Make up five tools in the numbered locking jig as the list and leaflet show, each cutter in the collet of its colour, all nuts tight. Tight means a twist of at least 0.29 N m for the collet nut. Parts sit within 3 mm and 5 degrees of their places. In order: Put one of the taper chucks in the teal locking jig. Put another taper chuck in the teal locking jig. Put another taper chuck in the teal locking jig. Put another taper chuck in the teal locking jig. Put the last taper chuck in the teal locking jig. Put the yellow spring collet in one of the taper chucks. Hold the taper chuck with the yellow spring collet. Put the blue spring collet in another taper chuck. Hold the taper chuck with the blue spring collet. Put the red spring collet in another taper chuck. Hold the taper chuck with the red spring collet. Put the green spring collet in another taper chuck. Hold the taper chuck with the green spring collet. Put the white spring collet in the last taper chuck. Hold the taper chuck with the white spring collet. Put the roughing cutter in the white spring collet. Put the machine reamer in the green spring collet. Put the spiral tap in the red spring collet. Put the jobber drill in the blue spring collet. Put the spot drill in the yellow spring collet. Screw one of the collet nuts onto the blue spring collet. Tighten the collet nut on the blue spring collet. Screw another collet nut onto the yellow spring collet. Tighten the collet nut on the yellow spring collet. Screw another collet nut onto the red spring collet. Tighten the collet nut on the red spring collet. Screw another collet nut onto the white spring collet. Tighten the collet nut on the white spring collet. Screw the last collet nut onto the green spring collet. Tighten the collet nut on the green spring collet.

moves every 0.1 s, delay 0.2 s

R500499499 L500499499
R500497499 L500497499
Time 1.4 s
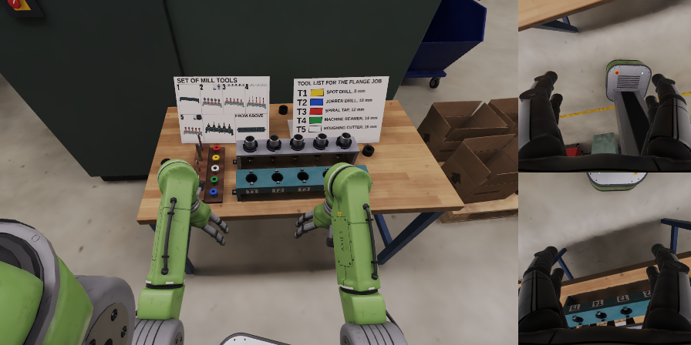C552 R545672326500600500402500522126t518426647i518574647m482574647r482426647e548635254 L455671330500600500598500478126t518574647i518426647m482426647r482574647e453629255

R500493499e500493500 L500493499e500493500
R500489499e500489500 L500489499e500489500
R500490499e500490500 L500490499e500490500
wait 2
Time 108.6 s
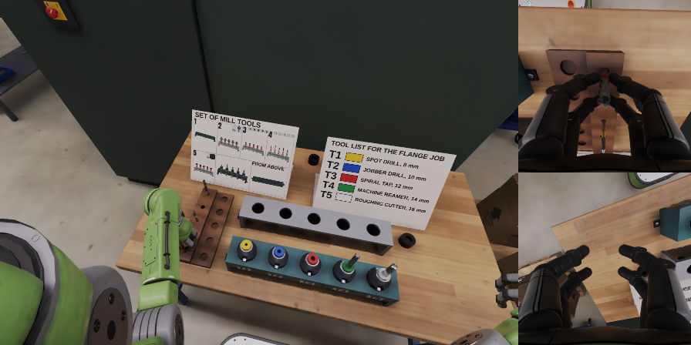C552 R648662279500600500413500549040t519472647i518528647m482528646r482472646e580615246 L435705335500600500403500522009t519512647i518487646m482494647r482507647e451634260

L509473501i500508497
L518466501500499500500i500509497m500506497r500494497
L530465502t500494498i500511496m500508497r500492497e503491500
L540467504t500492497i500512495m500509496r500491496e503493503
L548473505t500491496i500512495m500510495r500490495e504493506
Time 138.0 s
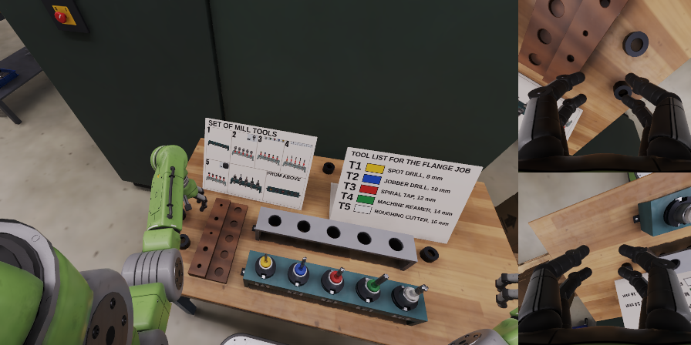C552 R648661279500600500413500549040t519472647i518528647m482528646r482472646e580616246 L436693361501600499410500457055t518536647i518465647m482464647r482535647e447626286

L477512509501491501500
L488505504
L496501501
hold
L501499499501500500500
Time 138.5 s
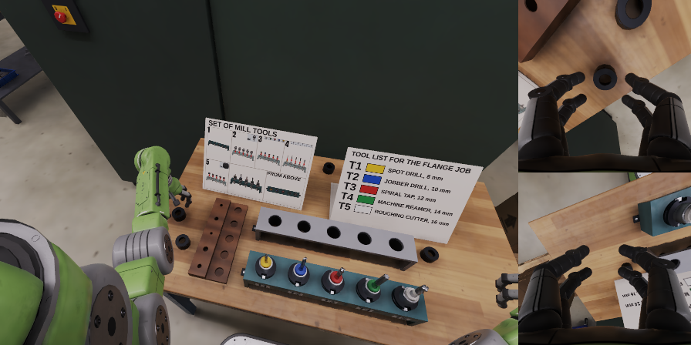C552 R648661279500600500413500549040t519472647i518528647m482528646r482472646e581616246 L422701368500600499420500441055t518536647i518465647m482464647r482535647e441625294

hold
L500500499
L499501499t500497500i500502500m500503500r500498500
L497508500t500496499i500505499m500505499r500494499
L496515502t500498500i500502500m500502500r500498500
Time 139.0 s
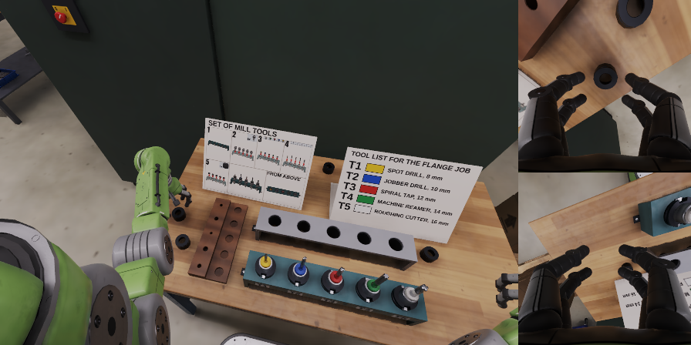C552 R648661279500600500413500549040t519472647i518528647m482528646r482472646e580616246 L422701368500600500420500441055t518536647i518465647m482464647r482535647e441625294

L497523502m500501500
L498527501
L499526499
L499520499t500497500i500503500m500503500r500497500
L500511499500499500500t500491500i500509500m500508500r500491500
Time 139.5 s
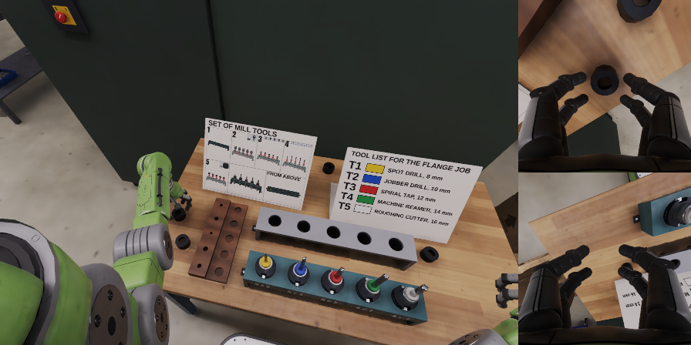C552 R648661279500600500413500549040t519472647i518528647m482528646r482472646e580616246 L421710369500600500420500441051t518533647i518467647m482467647r482533647e440626297

Lt500488500i500512500m500512500r500487500
Lt500488500i500512500m500512500r500488500
Lt500497499i500504499m500504499r500496499
Lt500489495i500516494m500516494r500485494
Lt500480491i500528487m500528487r500473487
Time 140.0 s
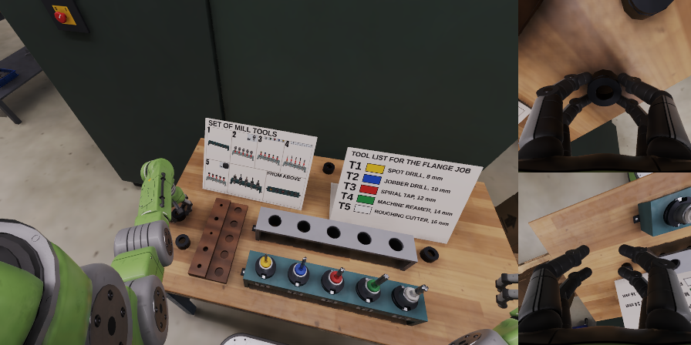C552 R648661279500600500413500549040t519472647i518528647m482528646r482472646e580616246 L421715369500600500420500440034t518525648i518475647m482475647r482524647e440627299

L501498499t500477490i500532485m500532485r500469485
L506494496501497500500t500480492i500528488m500527488r500474488
L514489491500494500500t499485495i500521492m500520493r500480492
L525482485500490500500t499486495e514508478
L534476482500487500500t499485494i500523491m500522491r500478491
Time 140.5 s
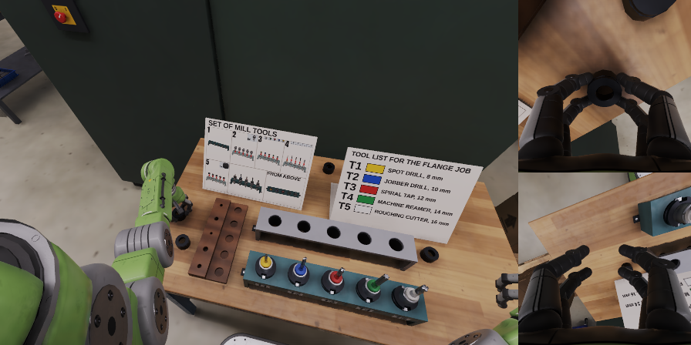C552 R648661279500600500413500549040t519472647i518528647m482528646r482472646e580616246 L422715368500600500421500439030t520523646i518477646m482477645r482522646e440627297

L540473479500485500500t499482493i500526489m500526489r500475489
L542472478500485500500t499480492i500529487m500529488r500472487
L542472478499485499500t499479491i500531486m500530487r500470486
L542472479499485499500
L542472479499485499500
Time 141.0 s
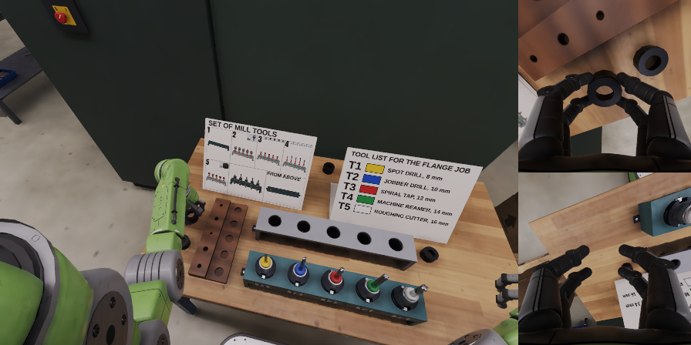C552 R648662279500600500413500549040t519472647i518528647m482528646r482472646e580616246 L439703360499600501436500423030t519523646i518477646m482477645r482522646e448630283

L542472478499485499500
L542472478499485499500
L543471478499485499500
L542471478499485500500
L542472478499485500500
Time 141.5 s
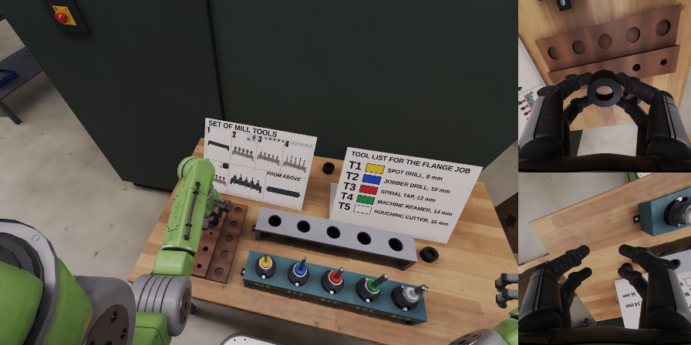C552 R648662279500600500413500549040t519472647i518528647m482528646r482472646e580616246 L460689349500600501459500409029t520522645i518477646m482477645r482522646e454626271

L542473477499485499500
L542473477499485499500e505490492
L542473476499485499500e505495494
L541473475500485499500e506498497
L541473475500485499500e506496498
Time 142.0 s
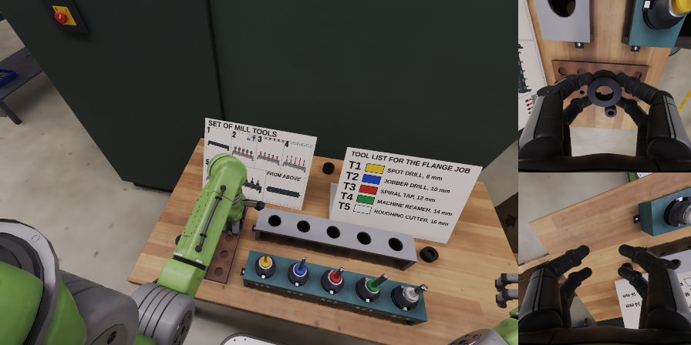C552 R648662279500600500413500549040t519472647i518528647m482528646r482472646e580616246 L482675338499600500484500401029t520522645i518477646m482477645r482522646e456619265

L541474474499485499500e508495501
L541474472499485499500e510494502
L541476471499485500500e511495503
L540477470499485500500t498480492i501531486m501530487r501471487e512495503
L540478469499484499500i501531486m501530487r501471487e514493503
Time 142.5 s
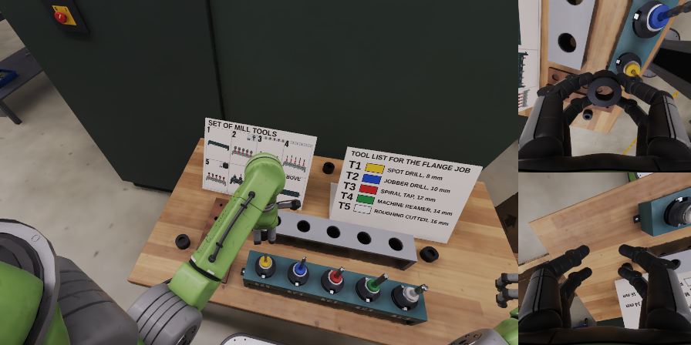C552 R648661279500600500413500549040t519472647i518528647m482528646r482472646e580616246 L503662325500600501510501401029t520522645i518477646m482477645r482522645e459617263

L538479469499484499500i501531486m501530487r501471487e514492502
Re500500500 L535483471499485499500i501531486m501530487r501471487e514490502
L527492478499488500500i501531486m501530487r501471487
L517499485500492500500i501531486m501530487r501471487
L508501492500496499500i502531486m502530487r502471487
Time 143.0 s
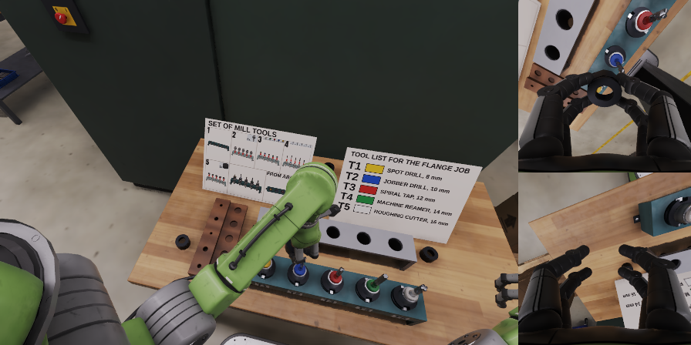C552 R648662279500600500413500549040t519472647i518528647m482528646r482472646e580617246 L523652310500600500536501407029t519522645i518477646m482478645r482522646e466615264

L502500497500498499500i502531486m502530487r502471487
Li502531486m502530487r502471487
Li502531486m502530487r502471487
L498500499i502531486m502530487r502471487
L498508498499500499500i502531486m502530487r502471487
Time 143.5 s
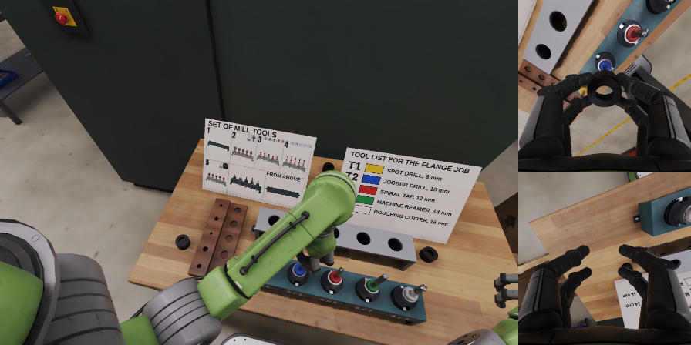C552 R647662279500600500413500549040t519472647i518528647m482528646r482472646e580617246 L528653306500600500544500410029t519522645i518477646m482478645r482522646e467614264

L497518498i502531486m502530487r502471487
L497529498500499499500i502531486m502530487r502471487
L498536499500498500500i502531486m502530487r502471487
L499540499500498500500i502531486m502530487r502471487
L499539499i502531486m502530487r502471487
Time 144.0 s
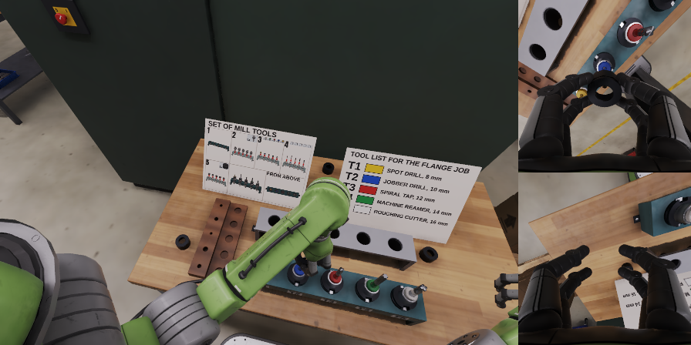C552 R648662279500600500413500549040t519472647i518528647m482528646r482472646e580617246 L527659306500600499544499410029t519522645i518477646m482478645r482522646e466618263

L499536499501498499500i502531486m502530487r502471487
L499531499i502531486m502530487r502471487
L498524499i502531486m502530487r502471487
L498516499500499500500i502531486m502530487r502471487
L499508499i502531486m502530487r502471487
